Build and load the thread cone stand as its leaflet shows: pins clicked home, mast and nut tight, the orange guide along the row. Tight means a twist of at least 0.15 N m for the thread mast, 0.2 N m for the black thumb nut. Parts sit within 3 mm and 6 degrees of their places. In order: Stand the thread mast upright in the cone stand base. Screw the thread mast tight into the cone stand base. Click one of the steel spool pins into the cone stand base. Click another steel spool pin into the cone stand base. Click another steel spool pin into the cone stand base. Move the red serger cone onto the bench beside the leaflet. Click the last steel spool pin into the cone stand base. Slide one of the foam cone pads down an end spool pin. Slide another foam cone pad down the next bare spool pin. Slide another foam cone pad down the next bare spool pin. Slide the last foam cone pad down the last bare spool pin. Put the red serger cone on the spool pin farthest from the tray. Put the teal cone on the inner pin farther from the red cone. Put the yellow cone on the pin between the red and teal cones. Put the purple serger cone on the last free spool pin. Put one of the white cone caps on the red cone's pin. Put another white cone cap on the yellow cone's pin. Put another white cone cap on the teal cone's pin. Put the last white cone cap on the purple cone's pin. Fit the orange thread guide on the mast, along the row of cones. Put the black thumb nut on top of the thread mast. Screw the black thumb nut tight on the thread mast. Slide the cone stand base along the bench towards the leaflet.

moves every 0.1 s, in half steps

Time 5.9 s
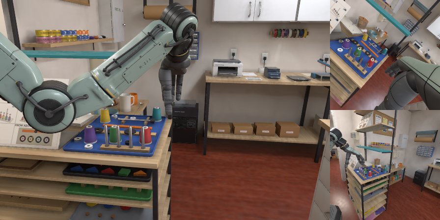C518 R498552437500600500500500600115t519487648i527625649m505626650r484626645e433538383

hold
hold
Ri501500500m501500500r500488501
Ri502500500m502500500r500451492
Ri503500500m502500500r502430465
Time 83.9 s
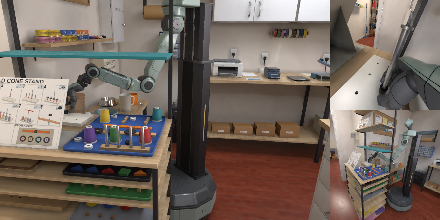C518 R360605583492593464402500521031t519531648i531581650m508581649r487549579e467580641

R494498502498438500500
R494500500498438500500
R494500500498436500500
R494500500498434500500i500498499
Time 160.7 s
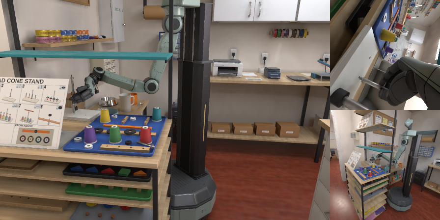C518 R372589583426535442563503422006t520544648i530570649m509568650r487551567e475586656

R500498500504500498500
hold
hold
R500500500
hold
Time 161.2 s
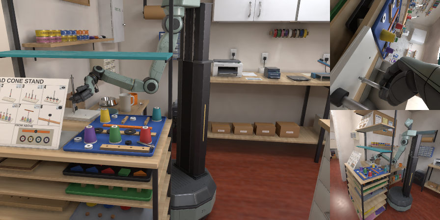C518 R372589583427537443563503422006t520544648i530570649m509568650r487551567e474585656

R500504498
R498508498
R500510498
R500510500
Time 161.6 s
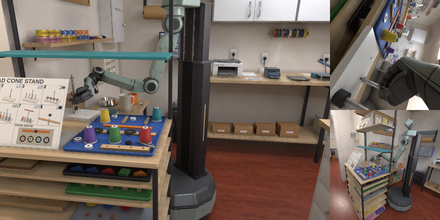C518 R372591583427537443563503422006t519544648i530570649m509568650r487551567e474585656

R500508500
hold
hold
R500510500t503523492i498488496m499488494
R500514500t504529489i498486495m498486493
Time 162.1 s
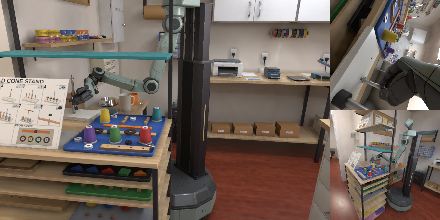C518 R372591583427537443563503422006t519544648i530569649m509568650r487551567e474585656

R500518500t504529488m498485492
R500522500i498486494
R500526500
R498526500
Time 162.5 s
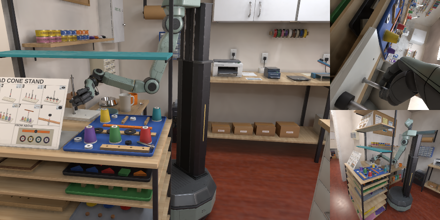C518 R372593583427536442563503422005t518544648i531569649m507567649r487551567e475586656

R498522500
R500520500t505530487i498487495
R500508500
R498498498
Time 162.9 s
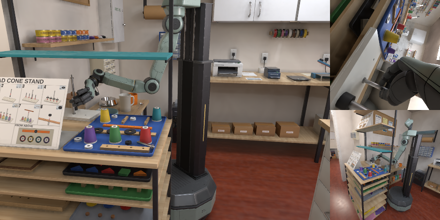C518 R372593583427536442563503422005t518544648i531569649m507567649r487551567e475586656

R498498498
hold
hold
Rt502515495i498493498m500493497
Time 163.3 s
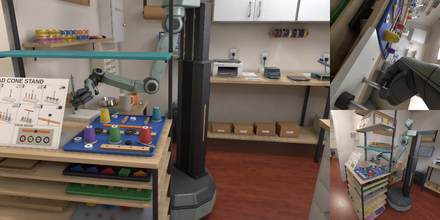C518 R372593583427537443563503422005t519545648i531569649m507567649r487551567e475586656

R500500500t499500500i500499500m500499500
Rt500499500i500501500m500501500
hold
Rt500500499i500501499m500501499
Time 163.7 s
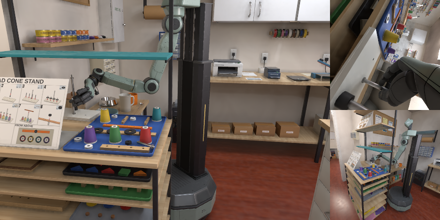C518 R372593583427537443563503422009t519542649i531571649m507569650r487551567e475586656

Ri500501500
Rt500496500i500505500m500505500r500500501
Rt501491500i500510500m500510500r500498506
Rt501489500i500510500m500510500r500499506
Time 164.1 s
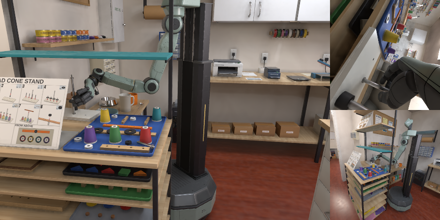C518 R372593583427537443563503422023t519536648i531578649m508577649r487550571e475586656

Rt501493500i500505500r500499507
Ri500501501r500499506
Rt500500501r500498505
R500500502m501500500r500499503
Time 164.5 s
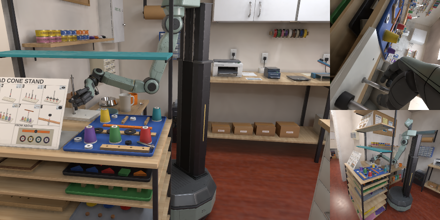C518 R372593583427537443563503422031t519531649i531581650m508581649r487548578e475586656

R502498502
R504498502r500500501
R504498504
R513494511
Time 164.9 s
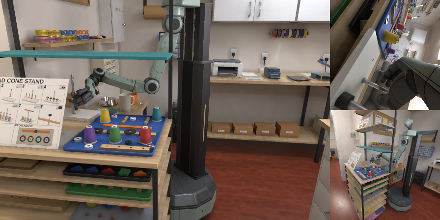C518 R373592583427537443563503422030t519531649i531581650m509581649r487548580e475586656

R528486522
R541482517500500494500t500497500i499503500m500503501
R548482496499502486500t500494500i499506500m500507501
R552488470498502478500t500491500i500509500m500509500
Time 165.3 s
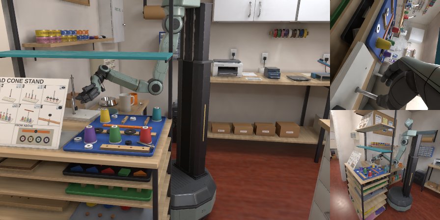C518 R381589586429541443562500422036t519529649i530584650m509584650r487548580e481588658

R552492446498500470500t500491500i500509500m500509500
R553494432499500464500
R552496428499502462500
R555494431497500464500
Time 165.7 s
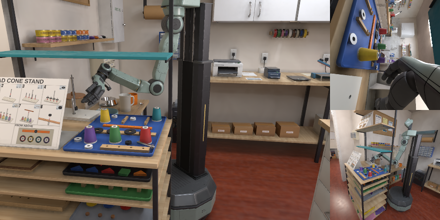C518 R395588570442559444558481421054t519520649i530593650m509592650r487548580e482588654

R555490435497500464500
R559486441497498464500
R564480451497494464500
R569468464495490464500
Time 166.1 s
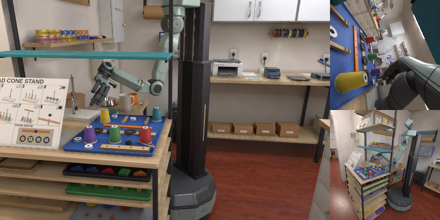C518 R408586559459571442553467422054t519520649i530593650m509593650r487548580e481587650

R577456480495486466500
R580450496496482470500
R579446508496478472500
R573452506494478472500
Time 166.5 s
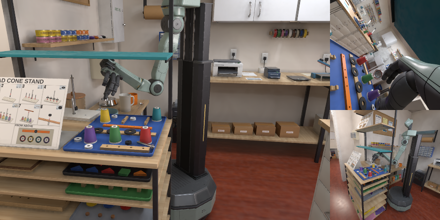C518 R429574557487576436553450431054t519520649i530593650m509593650r487548580e481587648

R561464491494480470500
R541490467491484469500
R517520438491488467500
R496542420491494469500
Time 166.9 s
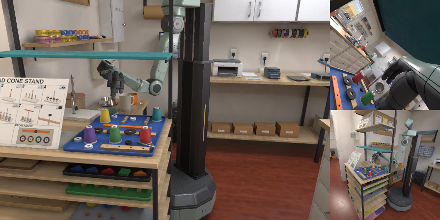C518 R437574547512572432545435440054t519520649i530593650m509593650r487548580e479586645

R481552415492500473500
R481558415494502474500
R485558415498504476500
R495552414506504479500
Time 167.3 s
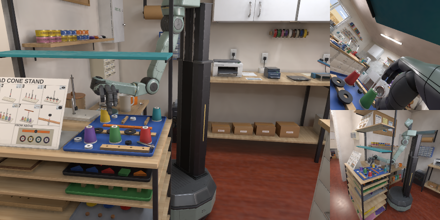C518 R435586527526566430530425441054t519520649i530593650m509593650r487548580e474582637

R511546413518500478500
R528536420527498482500
R539524435531498487500
R544512448533498491500
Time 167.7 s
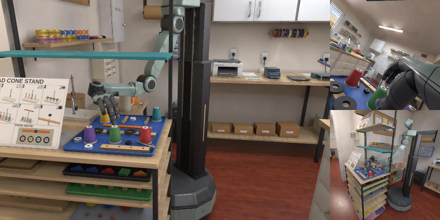C518 R442593511538575446523436427054t519520649i530593650m509593650r487548580e470576625

R547504458534496493500
R549500464536496495500
R552498470536494495500
R552496474536494497500
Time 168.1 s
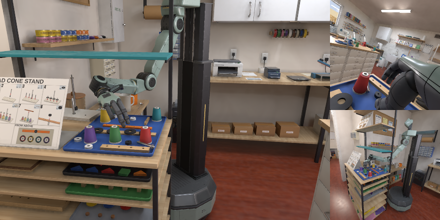C518 R452594505543584467523454414054t519520649i530593650m509593650r487548580e470571615

R552492476536494497500
R554492478534492497500
R555494480534492497500
R552494478534492497500
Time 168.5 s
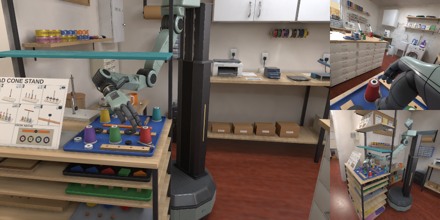C518 R466593501547588496528481406054t519520649i530593650m509593650r487548580e471563604

R550492478534492497500
R543494482528494500500
R531494489518496501500
R520496494510498499500
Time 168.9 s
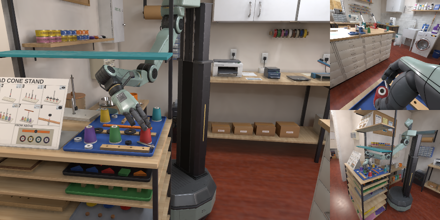C518 R474592498547587514532498405054t519520649i530593650m509593650r487548580e473555594

hold
hold
R498500500500500500500
R500500500
hold
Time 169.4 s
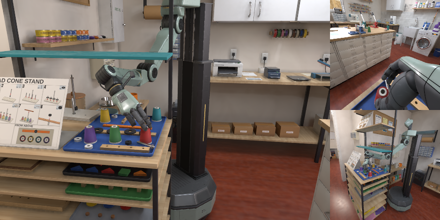C518 R475592498547587516532500405054t519520649i530593650m509593650r487548580e473554593

R500508500
R500524500
R500536500
R500538500
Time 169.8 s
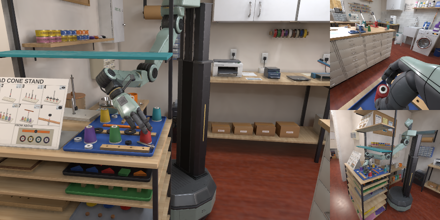C518 R475595498547587516532500405054t519520649i530593650m509593650r487548580e473554593

R500526502
R500510502
hold
R500500500t500505500i500498500m500498500
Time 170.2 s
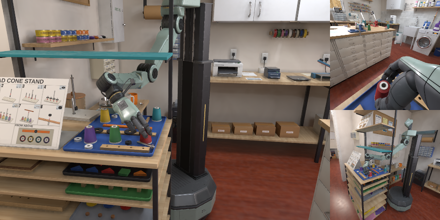C518 R475600499547587516532500405054t519520649i530593650m509593650r487548580e473554593

Rt500508500i500495500m500494500
Ri500495500
Rt500506500i500494500m500494500
Rt500505500i500494500m500494500
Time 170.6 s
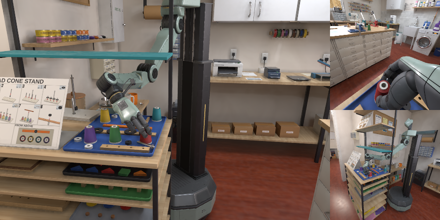C518 R475600498547587516532500405042t519527649i530588650m509587650r487548580e473554593

Rt500505500i500494500m500494500
Rt500500499i500494500m500499500
Rt500503499i500499500m500498499
Rt500508498i500498499m499496498r500500498
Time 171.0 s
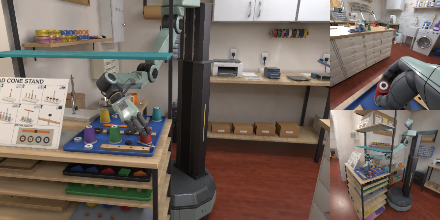C518 R475600498547587516532500405036t519528649i531582651m509584650r487548580e473554593

Rt501511498r500500496
Rt501508499
Rm500496499r500500496
Rr500500497
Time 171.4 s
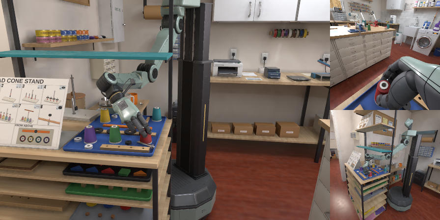C518 R475600498547587516532500405035t520530649i531583650m508584650r487548576e473554593

Rr500500497
Ri499497500r500501497
R500496500
R500482500t500508498r500501498
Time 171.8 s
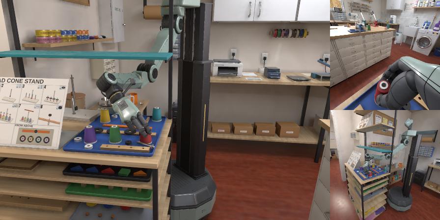C518 R475600498547587516532500405035t520530649i530583650m508584650r487549571e473554593

R496466502i500497499r500501498
R483462515494506500500
R467468533488514499500
R450480548484520497500i500496499m500495499r500501499
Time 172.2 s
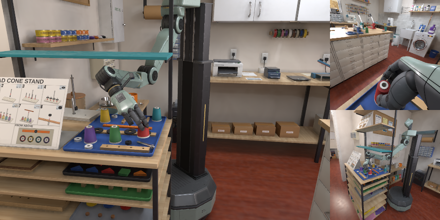C518 R471593502548587509527496404035t520530649i531583650m508584650r487550570e473559598

R440484555480522498500t500509498
R435488561480526498500r500501499
R429490566480528496500r500501499
R425492568482530495500
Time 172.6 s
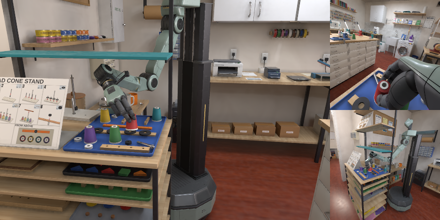C518 R457589514548586486507480402034t519530649i531582650m508584650r487551568e473573616

R421494569486532495500
R417498569489534493500
R417502567491534493500
R417504563493534493500
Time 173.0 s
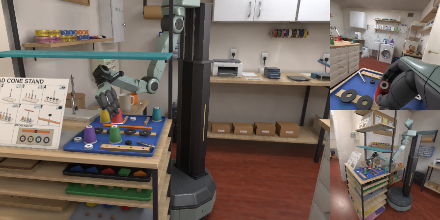C518 R439588528546582465481471406034t519530649i531582650m508584650r487552568e474580631

R415504561497534492500
R410506555499534490500
R408508548501534490500
R405510542505534490500
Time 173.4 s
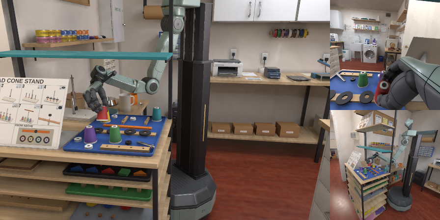C518 R419589540541578453455472415034t519530649i531582650m508584650r487552568e473582639

R405510536507534489500
R408510528509534491500
R409512519513534493500
R413516511520530494500
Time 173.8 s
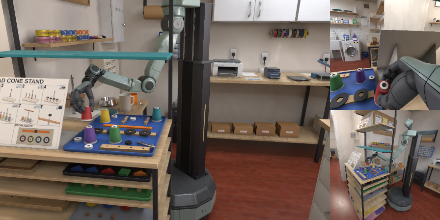C518 R398592546534579448433482428034t519530649i531582650m508584650r487552568e467580640

R418516505524528494500
R426516502524528494500
R434518499522524496500
R452522498516518499500
